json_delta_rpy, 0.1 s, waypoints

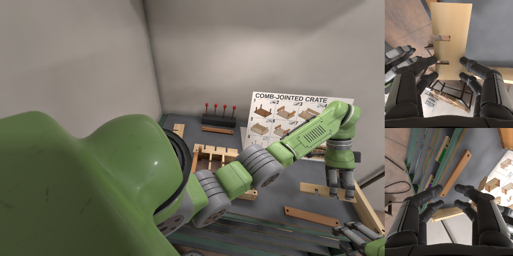R 498 -97 113, 39 43 -81, 14 84 52, 22, tips 18 -19 146, 18 19 146, -18 19 147, -18 -18 147. L 612 -14 139, -18 -54 -82, 87 30 -39, 42, tips 18 28 145, 18 -30 145, -18 -30 146, -18 31 146. Base. Head 56 44. Camera 80 68 647, 40 60 -69, 83 -56 0

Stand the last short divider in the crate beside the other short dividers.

{"right": {"position": {"x": 0.0, "y": 33.5, "z": 8.7}, "rotation": {"roll": 8.3, "pitch": -7.6, "yaw": -10.8}, "thumb": {"thumb_x": 0.0, "thumb_y": -0.7, "thumb_z": 0.0}, "index": {"index_x": 0.0, "index_y": 0.1, "index_z": -0.1}, "middle": {"middle_x": 0.0, "middle_y": -0.3, "middle_z": 0.0}, "ring": {"ring_x": 0.0, "ring_y": 0.2, "ring_z": -0.7}}, "left": {"position": {"x": -0.3, "y": -0.7, "z": 0.3}, "rotation": {"roll": 0.0, "pitch": -0.1, "yaw": 0.5}, "grip": 0.22, "thumb": {"thumb_x": 0.0, "thumb_y": -18.1, "thumb_z": -6.2}, "index": {"index_x": 0.0, "index_y": 29.4, "index_z": -10.5}, "middle": {"middle_x": 0.0, "middle_y": 31.0, "middle_z": -11.2}, "ring": {"ring_x": 0.0, "ring_y": -32.1, "ring_z": -11.8}}, "base": {"forward": 0.1, "left": 0.0, "turn_left": 0.0}, "head": {"pan": -0.2, "tilt": 0.0}}
